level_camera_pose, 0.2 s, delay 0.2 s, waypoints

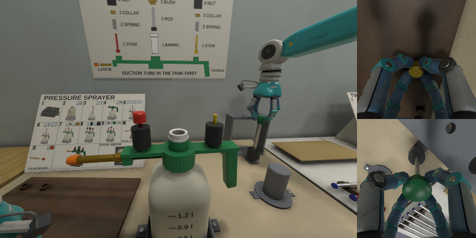R 306 131 439, 0 100 0, 100 0 1, 34, tips 0 -23 123, 24 0 123, 0 24 122, -23 0 123. L -278 297 116, 0 100 0, 75 0 -67, 17, tips 0 14 123, 14 0 124, 0 -16 123, -16 0 123. Base. Head -2 17. Camera 321, 0 30 95, 100 0 0
R576533360500600500600500501034t500500500i500500500m500500500r500500500 L431574279500600500575500433017t500500500i500500500m500500500r500500500 B500500500 E500500

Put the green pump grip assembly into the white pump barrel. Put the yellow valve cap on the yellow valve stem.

R576533360500600499600500500019t500516493i476500488m500478489r523500488 L431574279500600499574500433000t500485492i482500488m500521488r521500488 B501500500
